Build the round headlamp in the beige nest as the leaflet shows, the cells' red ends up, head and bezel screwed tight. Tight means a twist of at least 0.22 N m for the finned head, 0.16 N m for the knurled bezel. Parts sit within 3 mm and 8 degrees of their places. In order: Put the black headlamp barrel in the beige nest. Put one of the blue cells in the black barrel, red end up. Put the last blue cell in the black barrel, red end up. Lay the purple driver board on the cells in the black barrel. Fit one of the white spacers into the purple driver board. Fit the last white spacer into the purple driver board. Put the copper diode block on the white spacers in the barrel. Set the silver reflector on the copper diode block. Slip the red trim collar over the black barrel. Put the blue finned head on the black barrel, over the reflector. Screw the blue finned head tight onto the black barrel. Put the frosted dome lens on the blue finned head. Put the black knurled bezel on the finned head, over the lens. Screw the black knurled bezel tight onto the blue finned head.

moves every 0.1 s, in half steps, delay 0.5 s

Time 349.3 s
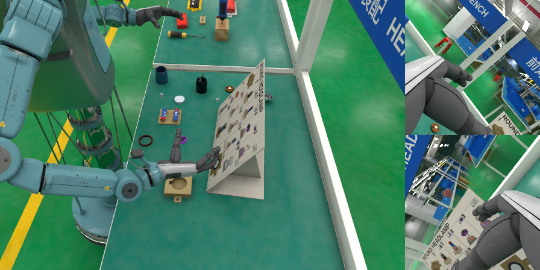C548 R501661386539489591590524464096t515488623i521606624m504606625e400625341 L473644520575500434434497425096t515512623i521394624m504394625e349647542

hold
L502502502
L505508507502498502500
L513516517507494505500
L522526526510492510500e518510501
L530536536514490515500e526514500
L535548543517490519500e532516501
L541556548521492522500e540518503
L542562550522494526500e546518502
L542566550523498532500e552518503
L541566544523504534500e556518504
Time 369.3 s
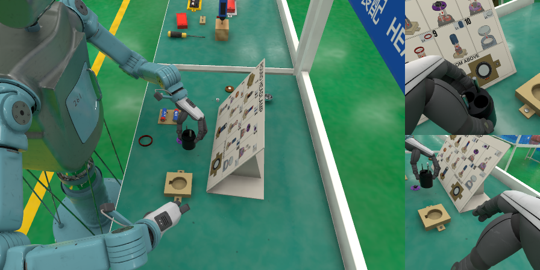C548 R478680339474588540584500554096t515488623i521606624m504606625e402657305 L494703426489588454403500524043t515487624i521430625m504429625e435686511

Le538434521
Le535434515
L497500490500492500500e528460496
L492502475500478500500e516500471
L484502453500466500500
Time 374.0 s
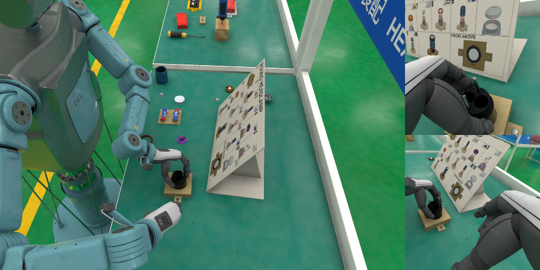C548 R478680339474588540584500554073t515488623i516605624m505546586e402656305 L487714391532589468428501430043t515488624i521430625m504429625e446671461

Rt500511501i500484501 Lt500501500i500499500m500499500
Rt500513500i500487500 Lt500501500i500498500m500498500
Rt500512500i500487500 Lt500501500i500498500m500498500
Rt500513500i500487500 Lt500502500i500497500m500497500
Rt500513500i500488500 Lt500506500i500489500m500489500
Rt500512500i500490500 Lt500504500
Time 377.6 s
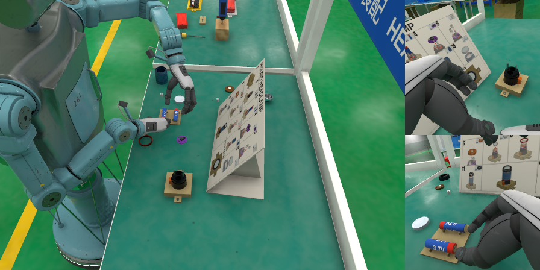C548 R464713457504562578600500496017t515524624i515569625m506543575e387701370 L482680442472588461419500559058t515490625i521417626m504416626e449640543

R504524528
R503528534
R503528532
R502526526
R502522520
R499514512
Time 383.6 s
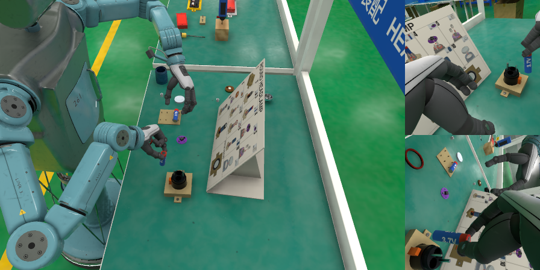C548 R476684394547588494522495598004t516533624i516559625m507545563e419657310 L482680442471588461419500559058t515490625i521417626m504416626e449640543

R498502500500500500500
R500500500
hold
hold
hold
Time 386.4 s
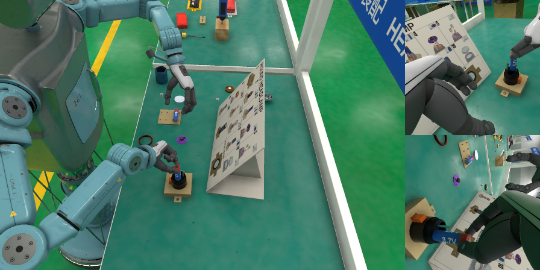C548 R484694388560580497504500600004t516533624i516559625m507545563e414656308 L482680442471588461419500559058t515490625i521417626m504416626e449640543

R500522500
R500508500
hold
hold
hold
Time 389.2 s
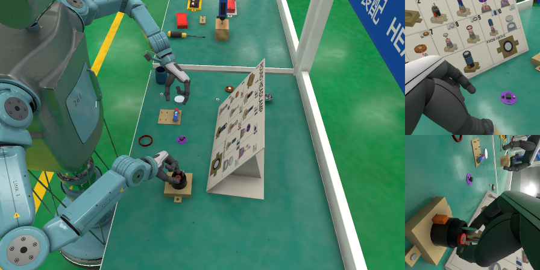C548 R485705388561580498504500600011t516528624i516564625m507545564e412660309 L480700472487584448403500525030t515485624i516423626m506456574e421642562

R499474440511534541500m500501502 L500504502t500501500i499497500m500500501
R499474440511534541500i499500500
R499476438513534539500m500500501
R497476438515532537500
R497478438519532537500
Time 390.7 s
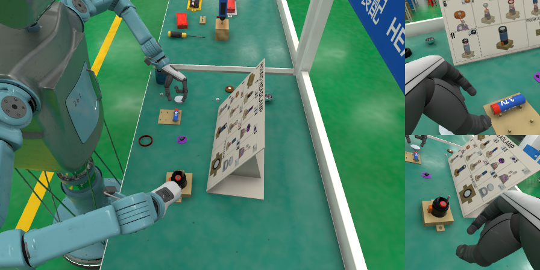C548 R479683349484596523573497568012t516528624i515566625m506543574e403637299 L478713489498582443400500504025t515481624i515426625m506456574e411642565

hold
hold
L501512488t500497500i500503500
L500524476t500495500i500505500
L500528472500502500500
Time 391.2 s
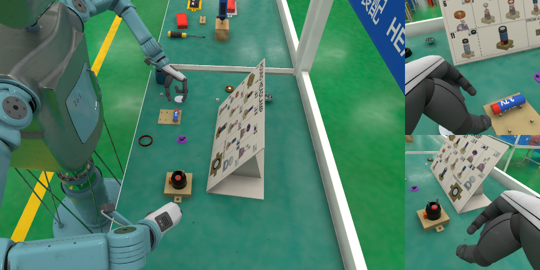C548 R478680339475588541585499553012t516528624i515566625m506543574e400635298 L478713489498582443400500504025t515481624i515426625m506456574e411642565

L500528476t500496500i500505500e519522488
L500526480t500496500i500505500e515522489
L500522482i500505500
L499514490t500496500i500505500
Lt500496500i500505500
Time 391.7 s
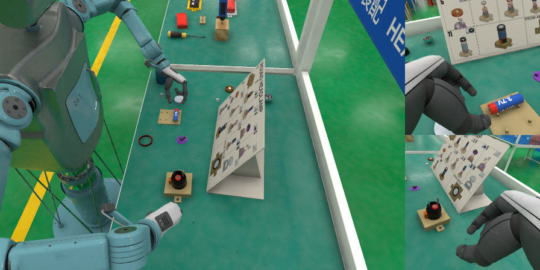C548 R478680339474588540584500554012t516528624i515566625m506543574e401635298 L478715486498582443400500504021t515479624i515428625m506456574e412645564

Lt500496500i501505500
Lt500496500i500501500
Lt500499500
Lt500494499i501508498m500500499
Lm500500497
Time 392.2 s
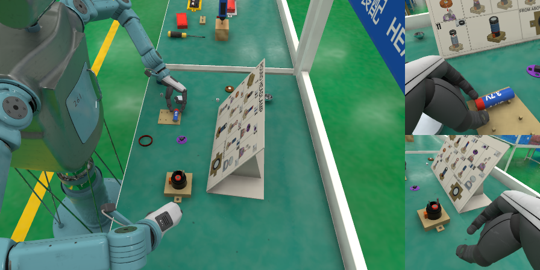C548 R478680339474588540584500554012t516528624i515566625m506543574e401635298 L478721481498582443400500504013t515473624i515435625m506456574e415650561

L500490496502502500500i501509498
L501470490504504500500t500494498i501508498m500500497
L502456474512512495500t501492498i501509498m500500498
L504452450521522490500t501490497i501509497m500500497
L504458431529532488500t501489497i501510497m500500497
L506464423535536485500t501488496i502511496m500500497
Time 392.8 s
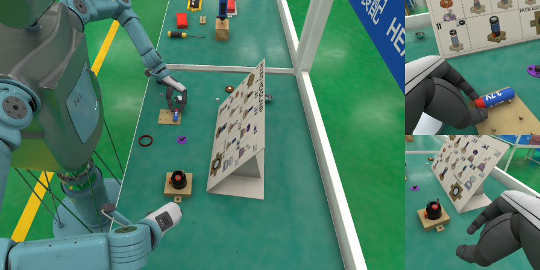C548 R478680339474588540584500554012t516528624i515566625m506543574e401635298 L478721481498582443400500504006t515469624i516439625m506456573e415650561

L505466421535536483500i502512496m500500497
L503468421535536483500m500500497e586508443
L503470421535536485500
L505470421535536485500m500500497
L503470421535536485500
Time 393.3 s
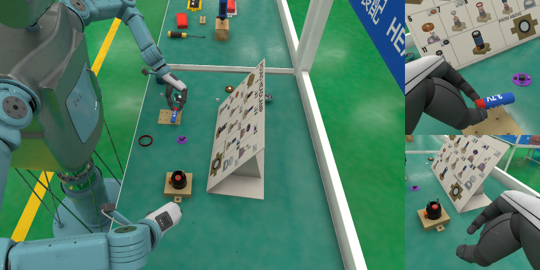C548 R478680339474588540584500554012t516528624i515566625m506543574e401635298 L479712472496590456402505519005t515469624i516441625m507456569e422649559

L503472421535536483500
L503472421533536481500t502488497m500499499
L502472424530534479500e562474406
L500472424524534474500e551470411
L500472426517536468500e536480423
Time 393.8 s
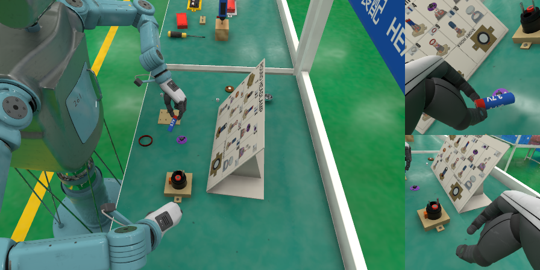C548 R478680339474588540584500554012t516528624i515566625m506543574e401635298 L480704453500599488415506552005t515468624i516441625m507456565e444651543

L500474426513536465500e526486430
L498474428513536465500
L498474428513536465500
L500476428513536465500
L500476428511536463500
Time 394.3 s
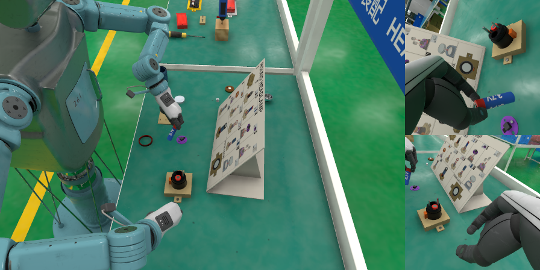C548 R478680339474588540584500554012t516528624i515566625m506543574e401635298 L481696434520597514437502578006t516468624i516441625m507455563e462646519

L500476430511536463500e509472443
L500476430513536465500
L500478432513536465500
L501490442512530471500
L501506460508520479500
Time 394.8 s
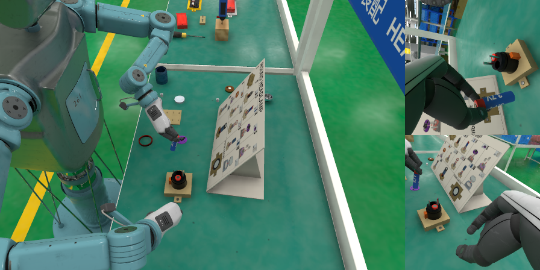C548 R478680339474588540584500554012t516528624i515566625m506543574e401635298 L483689414554583514467506594006t516468624i516441625m507455563e467642501

L500512478503512488500
hold
hold
L500500500
hold
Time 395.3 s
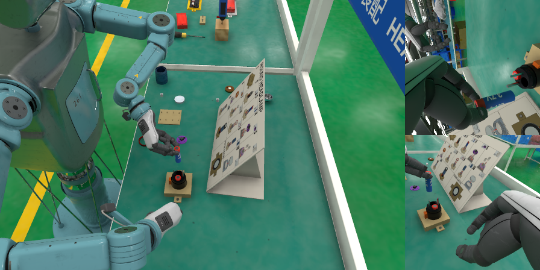C548 R478680339474588540584500554012t516528624i515566625m506543574e401635298 L484683396579561501499500600006t516468624i516441625m507455563e469636487

hold
L502504500499500506500
L502508500497500512500
L504516500497500512500
L502524500497500510500
L502530500
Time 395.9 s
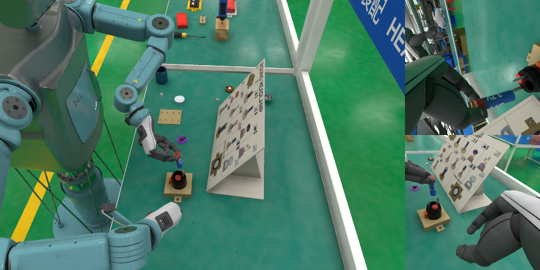C548 R478680339474588540584500554012t516528624i515566625m506543574e401635298 L484685393582557497504498600006t516468624i516441625m507455563e468637485

L500530500
L500518500
hold
L500500500
hold
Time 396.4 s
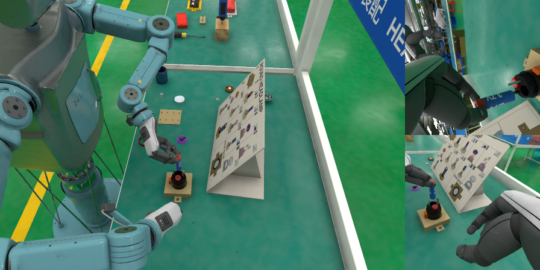C548 R478680339474588540584500554012t516528624i515566625m506543574e401635298 L484688393578563496504501600006t516468624i516441625m507455563e468639486

hold
L498502500500500502500e502492498
L498504500
L500508500
L500510500
L500516500
L500522498
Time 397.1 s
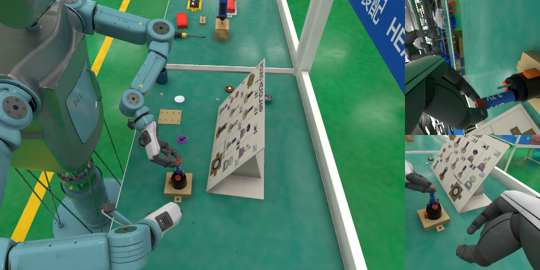C548 R478680339474588540584500554012t516528624i515566625m506543574e401635298 L485692393577564496504501600006t516468624i516441625m507455563e468642487

L500530500
L500536500
L498538500
L498534500
L500522500
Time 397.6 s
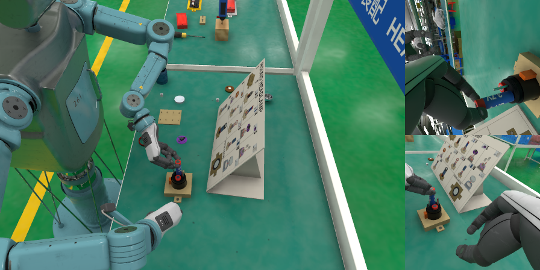C548 R478680339474588540584500554012t516528624i515566625m506543574e401635298 L484694393576564496504501600006t516468624i516441625m507455563e467642486

hold
hold
hold
Lt500494498i501506498
Lt500499500i500501500
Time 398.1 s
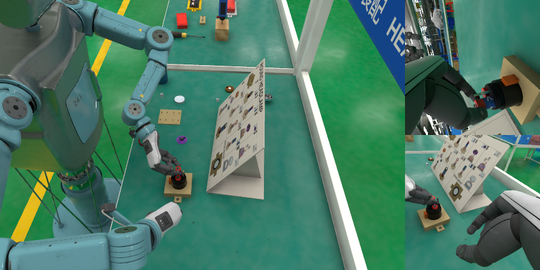C548 R478680339474588540584500554012t516528624i515566625m506543574e401635298 L484703393577564496504501600006t516468624i516441625m507455563e466649486

Lt500501500i500499500
Lt500502500i500498500
Lt500502500i500498500
Lt500503500i499497500
Lt500502500i499496500m500500502
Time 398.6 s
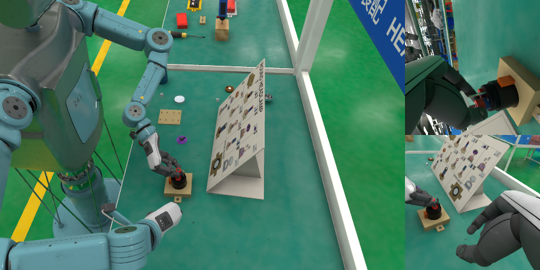C548 R478680339474588540584500554012t516528624i515566625m506543574e401635298 L484705393576564496504501600006t516469624i516441625m507455563e465650486

L500498500t500501500m500502504
L500488500m500501507
L500476500i500499500m500500505
L500472502m500500503e506476501
L500474500m499500502
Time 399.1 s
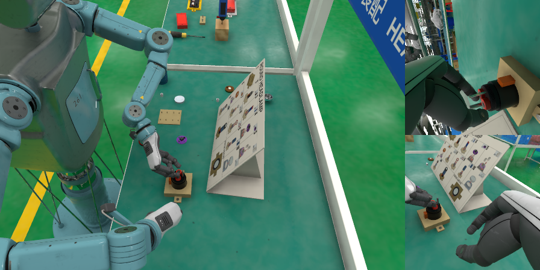C548 R478680339474588540584500554012t516528624i515566625m506543574e401635298 L484704393576564496504501600010t515471624i516438626m507455563e465649486

L500484500m499500502
R500500500 Lm500500502
Lm500500502
Lm500500502
Lm500500502
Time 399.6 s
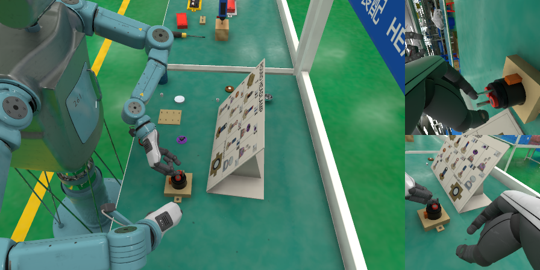C548 R478680339474588540584500554012t516528624i515566625m506543574e401635298 L484700393576564496504501600013t515473624i515434626m507456570e466647486

Lt500501500i500498500
Lt499509502i499488502
Lt499523502i499475501m500500501
Lt500532500i500469499
Lt501530497i501472496
Lt501520497
hold
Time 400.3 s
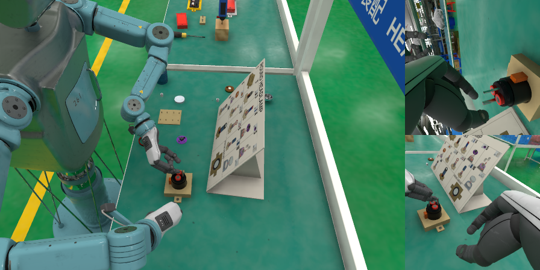C548 R478680339474588540584500554012t516528624i515566625m506543574e401635298 L484698393576564496504501600013t515473624i515434626m506457573e467645486

Lt500504499
hold
hold
hold
hold
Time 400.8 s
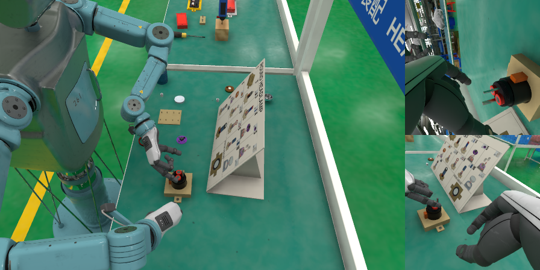C548 R478680339474588540584500554012t516528624i515566625m506543574e401635298 L484698393576564496504501600066t515508624i515397624m506457574e467645486

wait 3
L501490512499488506500t500499500i500505501
L502480528497476514500t500494501i500514502
L504476542496464520500t500488501i500518496
L504478550494458523500t500486500i500515493
L505490554490454523500t500487495i500512485e500508520
L505502556486452521500t500488489i501509486e496518526
L505512558482452520500t500488483i500504492e493530533
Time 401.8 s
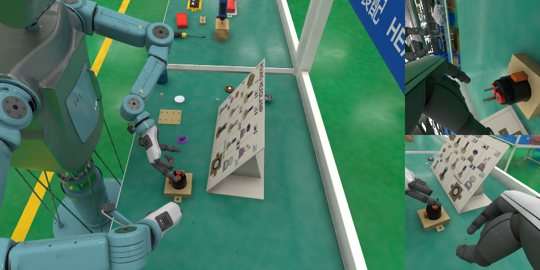C548 R478680339474588540584500554012t516528624i515566625m506543574e401635298 L484697395575567500499502600069t515511623i515397624m506457574e467645486

L505520560482454520500t500493489i500502496e489534537
L505524560482454520500t500495492e485536539
L505526560479454518500t499499500i500502499e481536540
L503528560479454516500t500494499i501506498m500500498e479536542
L505530562479454518500t500499499i500501500m499500500e478534544
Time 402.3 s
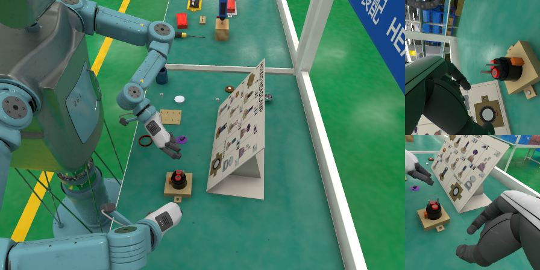C548 R478680339474588540584500554012t516528624i515566625m506543574e401635298 L485695409556581518460507591037t516491618i516422609m506457574e467647492

L505532562479454518500i500499500e476534546
L505532562479454518500m500500501e474532546
L503532562477454516500e472528547
L503532562477454516500
L505532562479454518500
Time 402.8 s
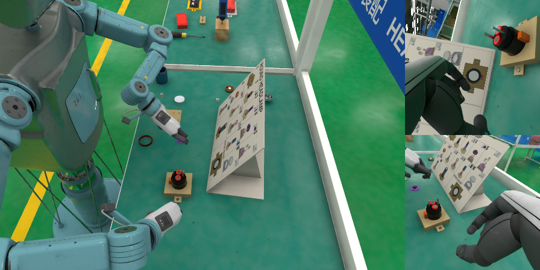C548 R478680339474588540584500554012t516528624i515566625m506543574e401635298 L485702425532592520425512565027t515483608i516425607m506457573e462656503

L505534560479456518500
L504532542485466513500
L502528522489476509500
L501518506
L500506502498496500500
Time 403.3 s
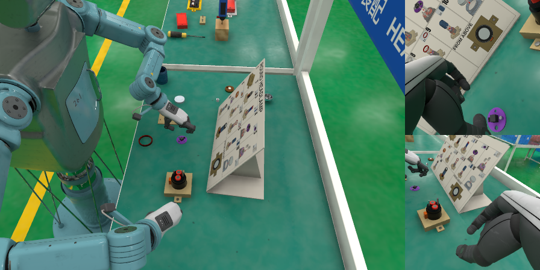C548 R478680339474588540584500554012t516528624i515566625m506543574e401635298 L485711441510599509404507525029t516483607i516423607m506457574e455664515

hold
L500500500
hold
L499508492
L498522480
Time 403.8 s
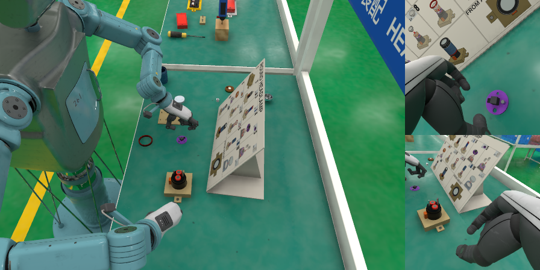C548 R478680339474588540584500554012t516528624i515566625m506543574e401635298 L485717448500600500400500502029t516483607i516423607m506457574e449669522

L498532474
L498532478
L499530486e501508484
L499528494
L500518498
L498508500
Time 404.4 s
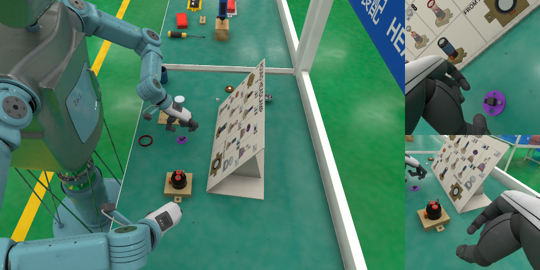C548 R478680339474588540584500554012t516528624i515566625m506543574e401635298 L485719446500600500400500502029t516483607i516423607m506457574e449670520

hold
hold
hold
Lt501496499i500503500
Lt501494499i500505500
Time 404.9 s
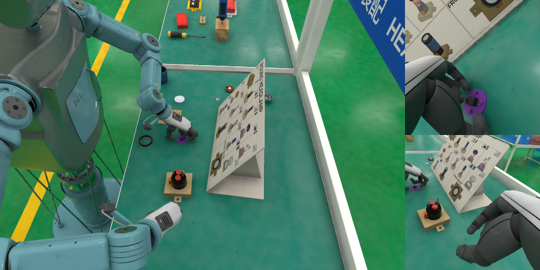C548 R478680339474588540584500554012t516528624i515566625m506543574e401635298 L485727443500600500400500502029t516483607i516423607m506457574e448673516

hold
Li501505500
Li500505500
Lt499502500i500501500
Lt500499500i501503499m500500497
Li500502499
Lt501496499i501504499m500500497
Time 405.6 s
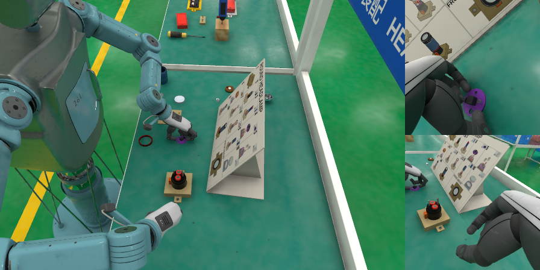C548 R478680339474588540584500554012t516528624i515566625m506543574e401635298 L485727443500600500400500502021t517478606i517427607m506457574e448673517

Lt500496499m500500497
Lm500500497
Lm500500497
Lm500500497
hold
L502498500m500500497
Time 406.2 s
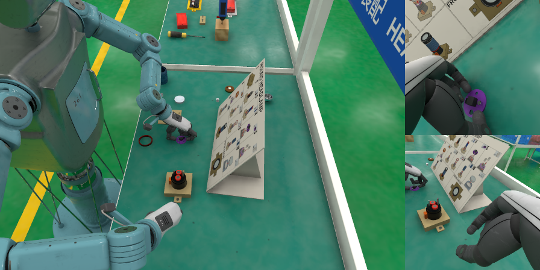C548 R478680339474588540584500554012t516528624i515566625m506543574e401635298 L485727443500600500400500502022t517479607i517429608m506457571e448673517

L502490500
L500480498500502500500
L496470496500506500500
L493468491500516500500
L489474485500528500500
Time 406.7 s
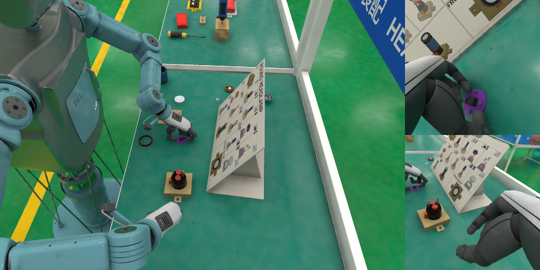C548 R478680339474588540584500554012t516528624i515566625m506543574e401635298 L485727443500600500400500502022t517479607i517429608m506456567e448673517

L484480481500534500500
L484484479500536500500
L484484479500536500500e511476511
L484486479500538500500
L484488481500538500500
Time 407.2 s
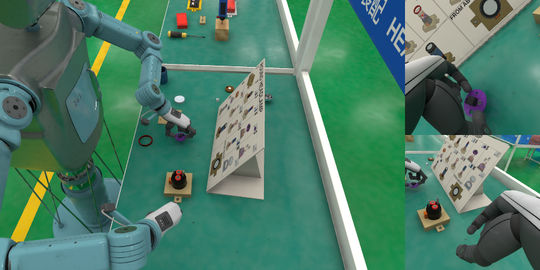C548 R478680339474588540584500554012t516528624i515566625m506543574e401635298 L484721442500600500401500510022t517479607i517428608m506456565e449671517

L484488481500536502500
L484486479500536502500
L482486479500536500500
L484488479500538500500
L484488479500538500500
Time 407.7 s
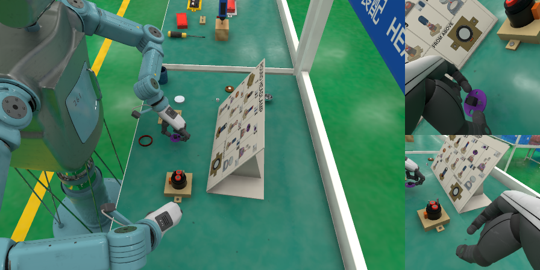C548 R478680339474588540584500554012t516528624i515566625m506543574e401635298 L480717436500600500409500542022t517479607i517428608m506456565e452666520

L484488479498536500500
L484488479498536502500e516474499
L484488481500536502500e520470494
L484488479500536500500
L486490481500532500500
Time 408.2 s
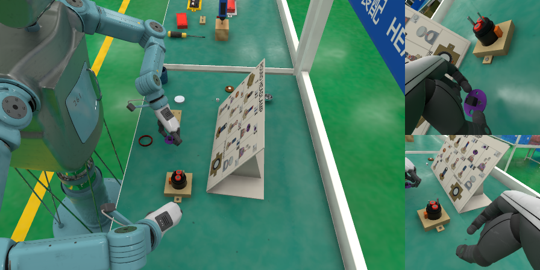C548 R478680339474588540584500554012t516528624i515566625m506543574e401635298 L475713431500600500429500570022t517479607i517428608m506456565e454661522

L489490487500526500500
L493494493500516500500
L496498496
hold
hold
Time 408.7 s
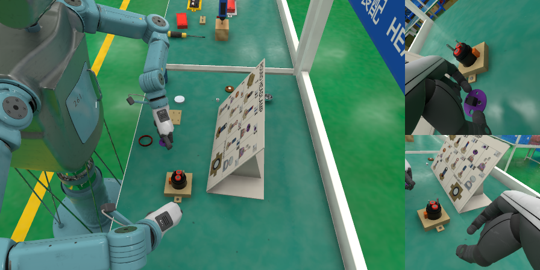C548 R478680339474588540584500554012t516528624i515566625m506543574e401635298 L471710426500600500455500589022t517479607i517428608m506456565e458655520

hold
B504499500
B514494499
Lt501496499i500504499m500499500 B528488499
B541483499
B548480499
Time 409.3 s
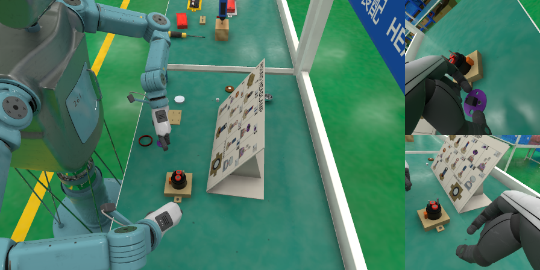C548 R478680339474588540584500554012t516528624i515566625m506543574e401635298 L470709424500600500464500593022t517479607i517428608m506456565e460653519

B548479498
B542481498
B532486499
B518492500
hold
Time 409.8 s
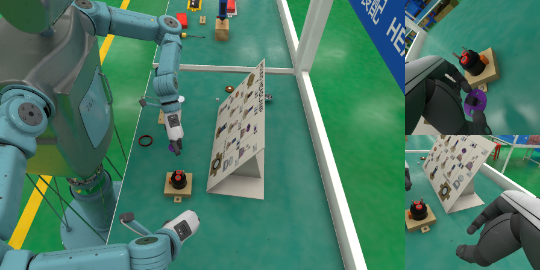C548 R491680333475588540585500553012t516528624i515566625m506543574e411635293 L483709418500600500464500593022t517479607i517428608m506456565e471653514

hold
hold
hold
hold
hold
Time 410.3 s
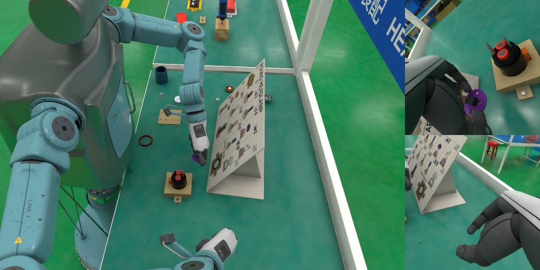C548 R509681324474588541585500553012t516528624i515566625m506543574e431635284 L502709409500600500465500594022t517479607i517428608m506456565e491653504

hold
R479500512 L498494496500508500500
R454500524 L493490491500518500500
R429500535 L489484487500528500500
R415500542 L487480485500534500500
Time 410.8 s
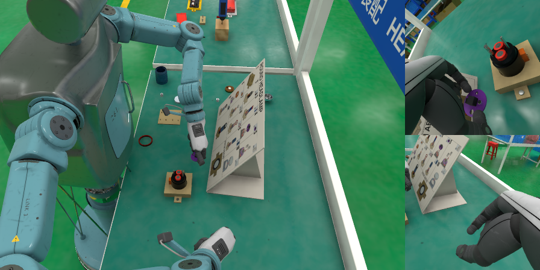C548 R508680324475588540585500553012t516528624i515566625m506543574e430635284 L500709409500600500465500594022t517479607i517428608m506456565e491653504

R410500546 L488478483500536500500
R412500544 L486478483500536500500
R427500537 L486480483500536500500
R448500527 L486480481500536500500
R473502514 L486482481500538502500
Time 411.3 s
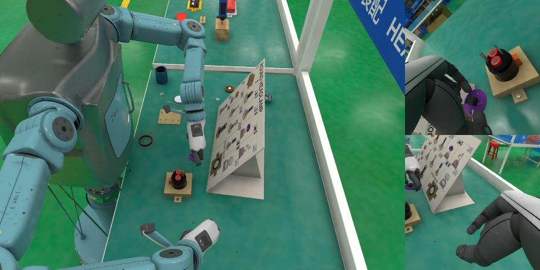C548 R497680330475588540585500553012t516528624i515566625m506543574e424625283 L499707407500600500479500598022t517479607i517428608m506456565e492650503

R490500505 L484484481500538502500
L484486481500536500500
L484488479500536500500e509492465
L484490479500536500500
L484492477500538500500
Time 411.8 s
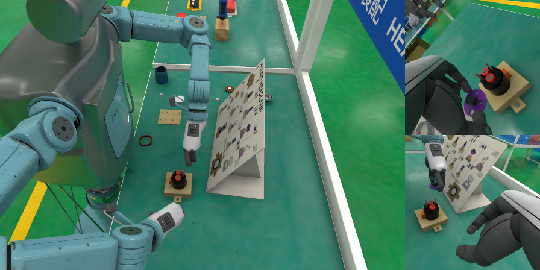C548 R479680339475588540585500553012t516528624i515566625m506543574e412606286 L495701402500600500512500599022t517479607i517428608m506456565e496644498

L482496478500538500500
L480500478500536500500
L482502476500536500500
L484506477500534500500
L486514483500526500500
